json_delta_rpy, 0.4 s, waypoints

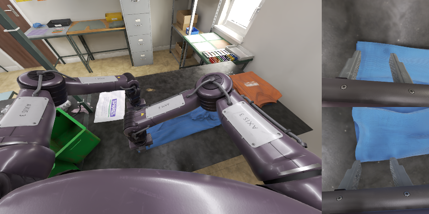R 296 118 55, 0 0 -100, 37 -93 0, 50. L 522 188 55, -1 0 -100, 34 -94 0, 49. Base. Head 4 54. Camera 129 8 692, 58 4 -81, 7 -100 0

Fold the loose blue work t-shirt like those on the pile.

{"right": {"position": {"x": 0.8, "y": -0.4, "z": -33.4}, "rotation": {"roll": 0.0, "pitch": 0.0, "yaw": 0.5}}, "left": {"position": {"x": 2.2, "y": -0.9, "z": -33.7}, "rotation": {"roll": 0.0, "pitch": -0.1, "yaw": 0.0}}, "base": {"forward": -0.1, "left": 0.0, "turn_left": 0.0}}
